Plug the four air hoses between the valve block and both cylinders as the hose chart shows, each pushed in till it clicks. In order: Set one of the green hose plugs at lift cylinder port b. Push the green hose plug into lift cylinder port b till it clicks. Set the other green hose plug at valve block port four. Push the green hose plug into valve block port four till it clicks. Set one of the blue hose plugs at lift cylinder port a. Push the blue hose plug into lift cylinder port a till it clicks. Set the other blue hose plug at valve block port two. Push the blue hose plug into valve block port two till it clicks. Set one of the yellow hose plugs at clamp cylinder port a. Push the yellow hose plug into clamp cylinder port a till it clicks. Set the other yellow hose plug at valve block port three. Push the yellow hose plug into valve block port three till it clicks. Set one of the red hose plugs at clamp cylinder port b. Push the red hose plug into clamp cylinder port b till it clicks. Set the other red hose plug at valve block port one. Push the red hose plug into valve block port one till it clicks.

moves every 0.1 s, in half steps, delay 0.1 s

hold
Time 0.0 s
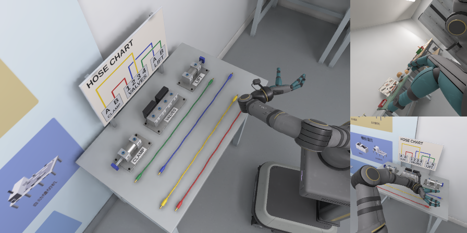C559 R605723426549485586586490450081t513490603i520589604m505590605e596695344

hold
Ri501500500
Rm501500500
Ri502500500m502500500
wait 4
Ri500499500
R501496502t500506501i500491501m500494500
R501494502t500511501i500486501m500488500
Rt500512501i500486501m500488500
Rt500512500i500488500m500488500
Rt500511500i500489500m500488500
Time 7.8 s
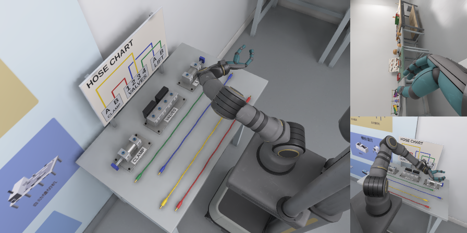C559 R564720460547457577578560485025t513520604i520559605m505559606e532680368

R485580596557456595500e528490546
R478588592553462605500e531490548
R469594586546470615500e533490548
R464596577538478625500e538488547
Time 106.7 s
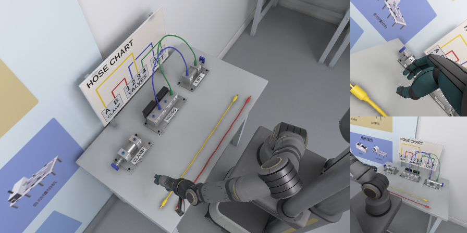C559 R472772326481597512418477553027t513519604i520559605m505559605e556674307

R495520458463500477500
R496516465470500481500
R497512472476500487500
R499506482483500491500
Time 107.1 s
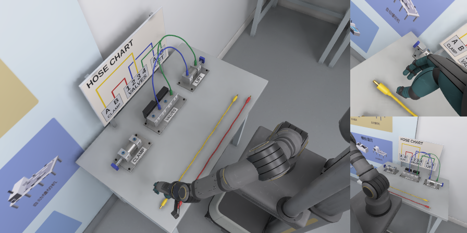C559 R472775319492600495417496555027t513519604i520559605m505559605e550671316

hold
hold
hold
hold
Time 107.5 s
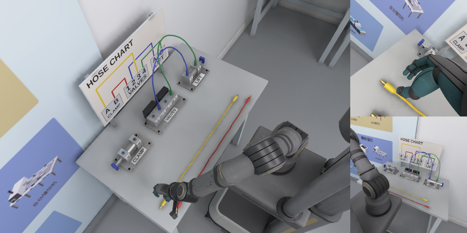C559 R472776317494599491417500555027t513519604i520559605m505559605e549670318

hold
hold
R500498506
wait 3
R500512497500502500500
R499526493
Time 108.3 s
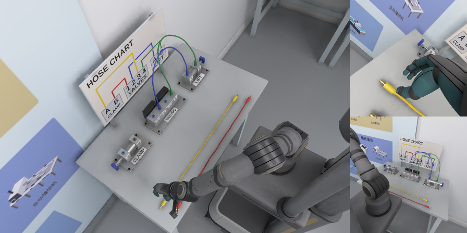C559 R472776318494599491417500555027t513519604i520559605m505559605e549670318

R500540489
R500546489501502499500e489538466
R500548492
R499546493500502500500
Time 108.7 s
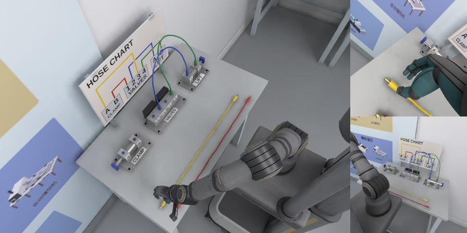C559 R472782316494599491418500557027t513519604i520559605m505559605e547676313

R499540496
R499530499
R501520501
R501510501
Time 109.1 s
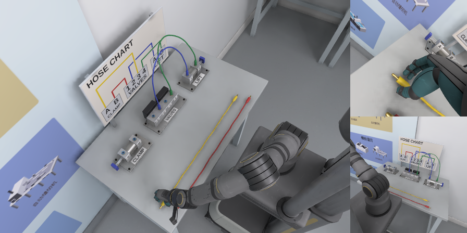C559 R472788315494599492418500557027t513519604i520559605m505559605e546680310

hold
Rt500505500i500495500m500497501
hold
Ri500495500
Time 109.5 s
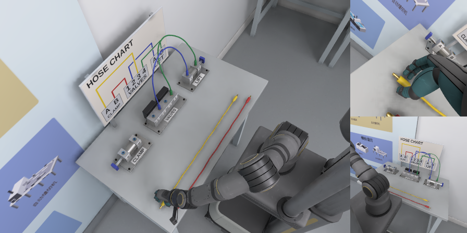C559 R471788315494599492418500557026t513520604i520558605m505559604e546680310

Rt500505500i500495500m500496501
Ri500495500
Rt500505500i500495500m500496501
Rt500505500i500494500m500496501
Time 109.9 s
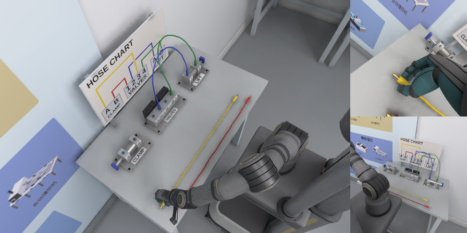C559 R471788315494599492418499557016t513524605i520551605m506555605e546680310

Rt500506500i500494500m500496501
Rt500501500i499499500m500496501
Rm500495500
Rm500495500
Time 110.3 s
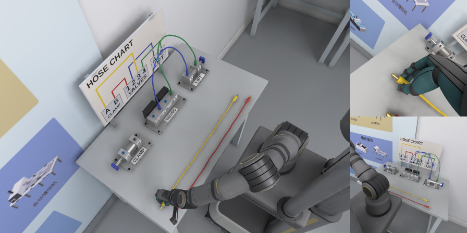C559 R472788315494599492418500557012t513525605i521548606m506551605e546680310

Rt500504499i500498499m500499500
Rt500512497i499493498m499498499
Rt501520493i498490496m499495497
Rt502525490i498488495m499491496
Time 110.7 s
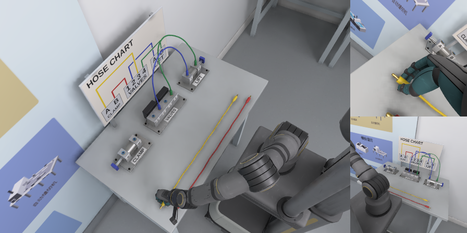C559 R472788315494599492418500557010t513526605i520548606m505549605e546680310

Ri498488495
Rt503523491
hold
hold
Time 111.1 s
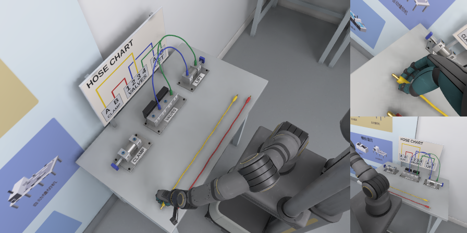C559 R472788315494599491418500557008t513527605i521547605m505549604e546680310

R494488506507500496500
R491468508516498490500
R483444514524496485500
R480432520530494479500
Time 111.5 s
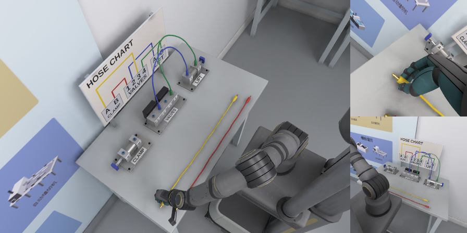C559 R471786315497600496418500557008t513527605i521547605m505549605e544679312

R471432525534492478500
R466438531537490475500
R460446536538488476500
R459452538540488475500e474524508
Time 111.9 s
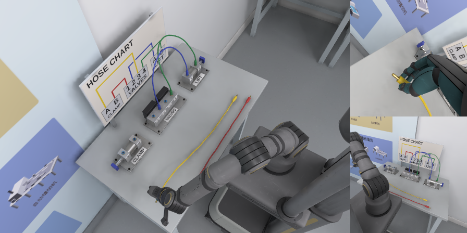C559 R466775320509598516415499553008t513527605i521547605m505549605e541676321

R459458541540486478500
R460462542540486478500
R460466542540482481500
R460470542540480483500
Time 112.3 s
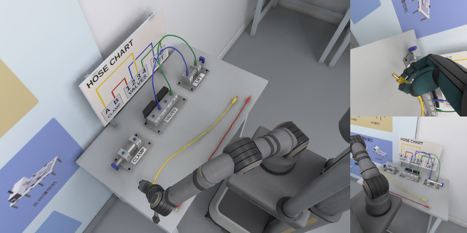C559 R460768327519590538411499546008t512527605i521547605m505549605e537679322

R463474542541478485500
R464478541541476488500
R466482542541474490500
R467482541541474490500
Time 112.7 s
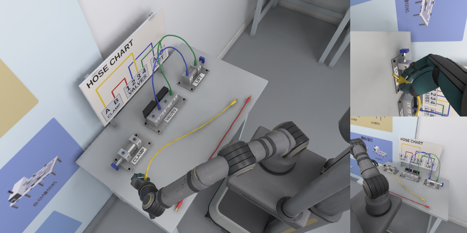C559 R454764334520578560406498534008t512527605i521547605m505549605e533685322

R467482541538474490500
R466484542538474490500e494524489
R466484542538472490500
R464486543540472492500
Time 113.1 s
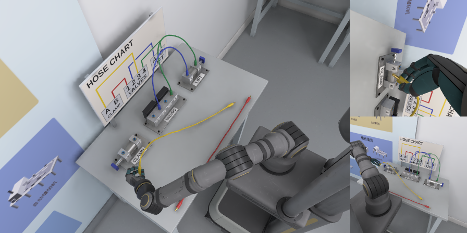C559 R448761341513561578402497519008t513527604i521547605m505549605e532688321

R464488546537470492500
R461494549535468493500
R460500553534466495500
R457504556533464496500
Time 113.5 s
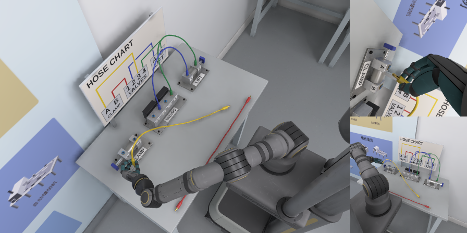C559 R441758349501543590400499502008t513527604i521547605m505549605e531692320

R457508556528462497500t504523491i496487495m499490495
R457510556525460497500
R458512552523462497500
R461512549520466497500e492530497
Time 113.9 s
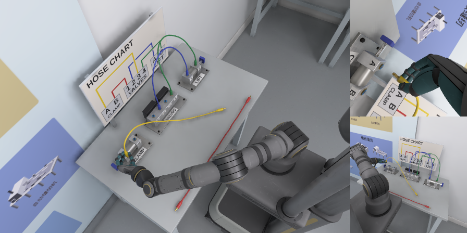C559 R433759358482528594402502481008t513527605i520548606m505548605e530695320

R468510542516472499500
R474508534513478499500
R486504522508484500500
hold
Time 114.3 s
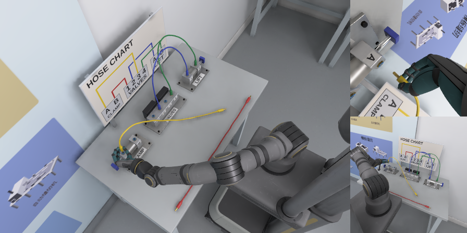C559 R427761364468520593406505466008t514527605i519548606m505548604e528699320

Rt501522491m500492496
hold
hold
hold
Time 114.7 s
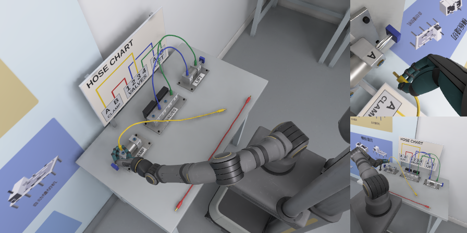C559 R427761365465519592407505464008t514527605i519549606m505548604e528700320

hold
hold
Rt500522492
hold
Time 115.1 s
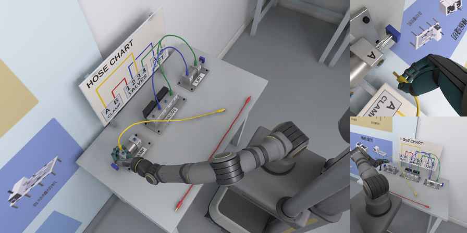C559 R427761365465519592407505464008t514528605i519549606m505548604e528700320

hold
hold
hold
hold
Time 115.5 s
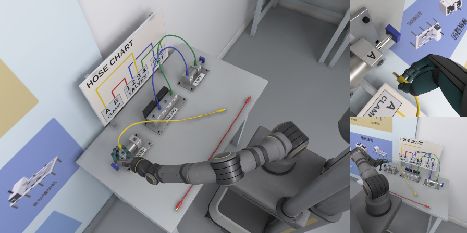C559 R427761365465519592407505464008t514527605i519548606m505548605e528700320

hold
Rt499522491
hold
hold
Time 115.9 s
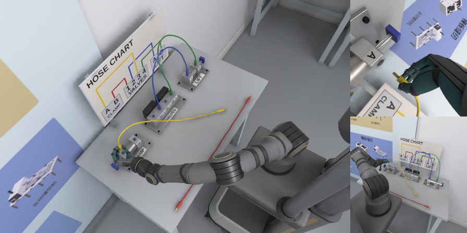C559 R427761365465519592407505464008t513527605i519548606m505548605e528700320

hold
hold
hold
hold
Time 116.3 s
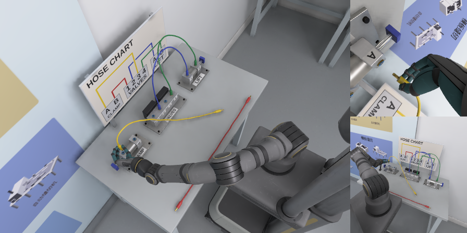C559 R427761365465519592407505464008t512528605i519548606m505549605e528700320

hold
hold
hold
hold
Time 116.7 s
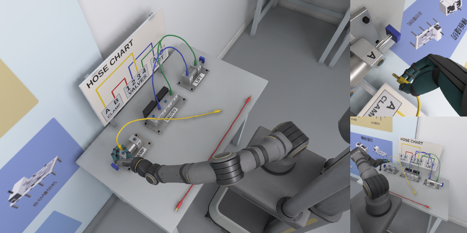C559 R427761365465519592407505464008t511528605i519548606m505549605e528700320

hold
hold
Rt503521492
hold
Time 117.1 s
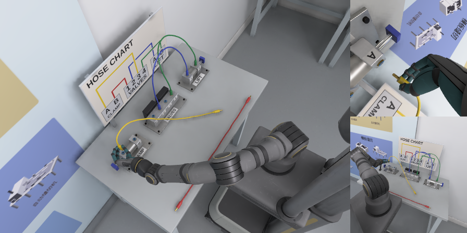C559 R427761365465519592407505464008t511528605i519548606m505549605e528700320

hold
hold
hold
hold
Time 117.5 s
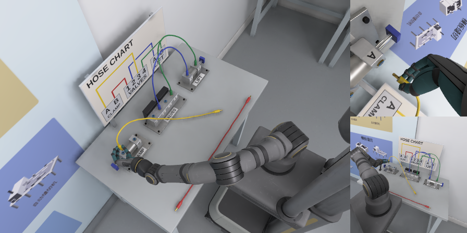C559 R427761365465519592407505464008t512527605i519548606m505549605e528700320

hold
hold
hold
hold
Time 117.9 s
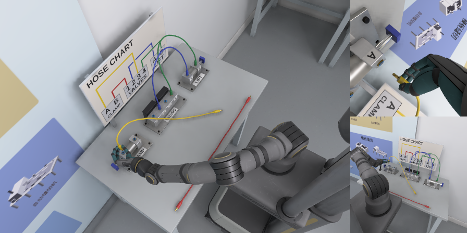C559 R427761365465519592407505464008t512527605i519548606m505549605e528700320

hold
hold
hold
hold
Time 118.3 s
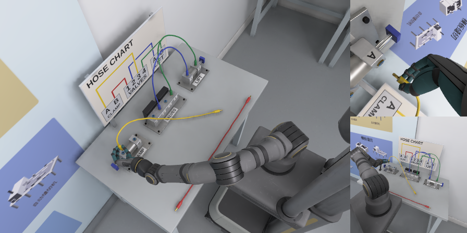C559 R427761365465519592407505464008t512527605i519548606m505549605e528700320

hold
hold
hold
hold
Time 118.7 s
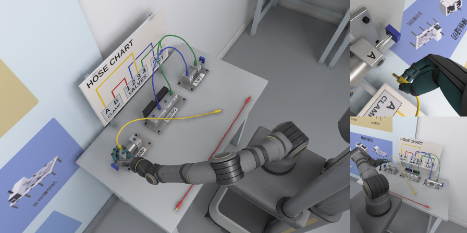C559 R427761365465519592407505464008t512527605i519548606m505549605e528700320

hold
hold
hold
hold
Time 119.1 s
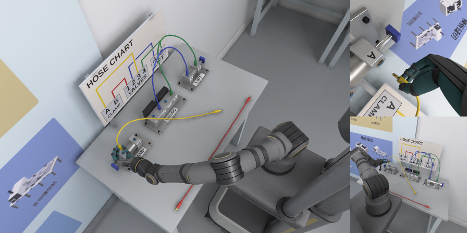C559 R427761365465519592407505464008t512527605i519548606m505549605e528700320

hold
hold
hold
hold
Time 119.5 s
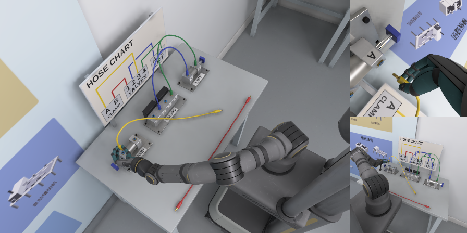C559 R427761365465519592407505464008t512527605i519548606m505549605e528700320

hold
hold
hold
hold
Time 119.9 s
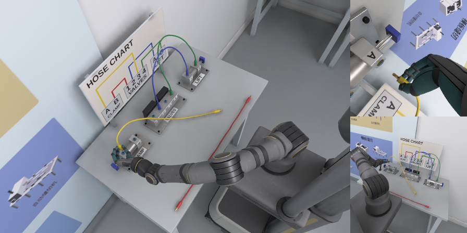C559 R427761365465519592407505464008t512527605i519548606m505549605e528700320

hold
hold
hold
hold
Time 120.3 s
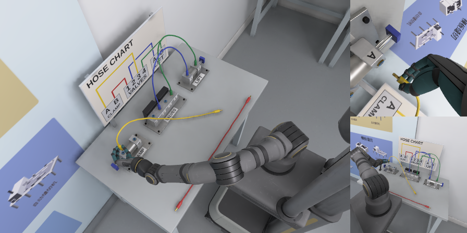C559 R427761365465519592407505464008t512527605i519548606m505549605e528700320

hold
hold
hold
hold
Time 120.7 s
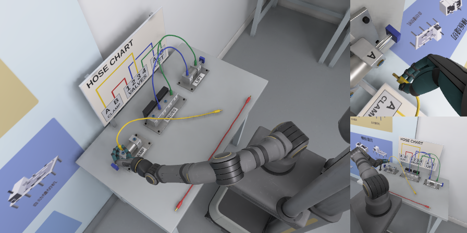C559 R427761365465519592407505464008t512527605i519548606m505549605e528700320

hold
hold
R500508500504500507500
R499518501508500514500
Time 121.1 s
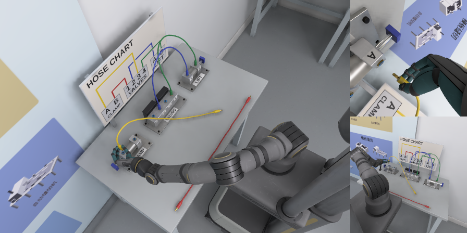C559 R427761365465519592407505464008t512527605i519548606m505549605e528700320

R500526500513500521500
R500530503514500523500
R501530501513500519500
R503528503510500513500
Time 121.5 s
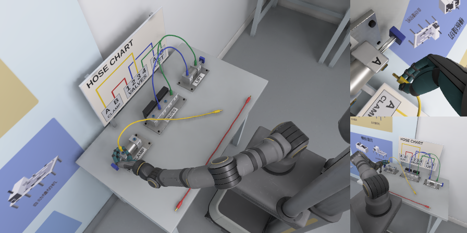C559 R426765364464509593407497464008t512527605i519548606m505549605e527707319

R503518503506500509500m500490495
hold
hold
hold
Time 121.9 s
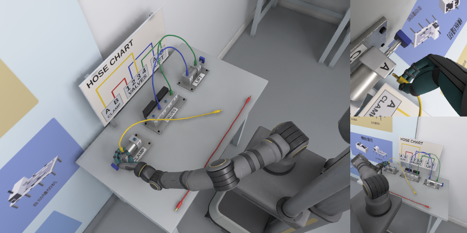C559 R426767365464504593407494464008t512527605i519548606m506549605e526713319

hold
hold
hold
R499502501
R497504500
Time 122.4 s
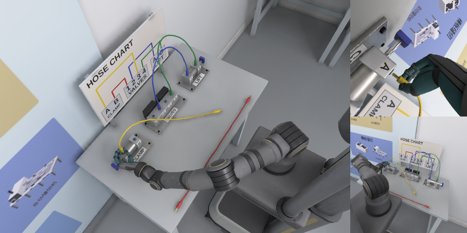C559 R426767365464504593407494464008t512527605i519548606m507549605e526713319

R497506500
R500506500
R501506501
R501506501
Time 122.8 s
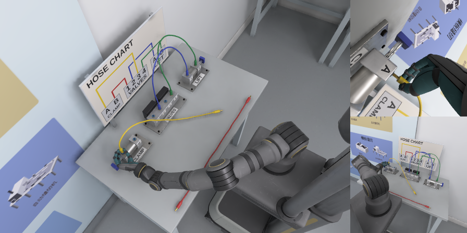C559 R426768364464504593407494464008t512527605i519548606m507549605e526714320

R500506503497500500500
R500506503496500499500
R500506503t504521492m498490494
R500508503496500499500
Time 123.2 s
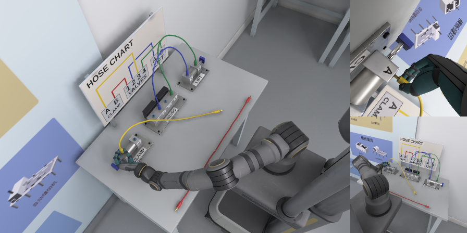C559 R426769364464505593407494464008t512527605i519548606m507549605e526714320

R500510503
R500512503
R500514503
R500516503
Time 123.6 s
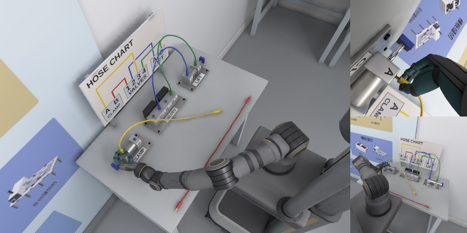C559 R426770364464506593407493464008t511527605i519547606m505549604e526715320

hold
hold
R503508503
hold
